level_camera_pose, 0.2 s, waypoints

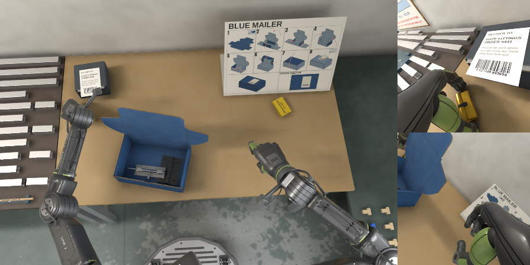R 179 1106 327, -14 95 27, -45 -31 84, 15, tips 17 26 107, 17 68 108, 6 43 74, -10 40 66, -21 39 60. L -443 1274 558, 10 98 16, 84 0 -54, 76, tips 15 -1 125, 24 -93 125, 6 -92 125, -10 -40 66, -21 -39 59. Base. Camera 1290, 0 94 35, 100 0 0
R545776332486595527455469584015t500500500i500500500m500500500r500500500l500500500 L389819389510598516584500446076t500500500i500500500m500500500r500500500l500500500 B500500500

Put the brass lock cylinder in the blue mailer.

R545777332486595527455469584015r500501500 L389819389510598515584500446074t500499500i500502500m500502501
